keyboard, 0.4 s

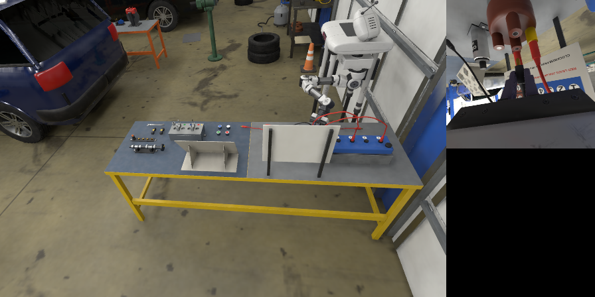R 509 1138 1282, -55 60 -59, 73 -1 -69, 16. Base. Camera 1356, -7 69 72, 100 10 0

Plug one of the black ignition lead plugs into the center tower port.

> d1 f5 s1 j1 x16
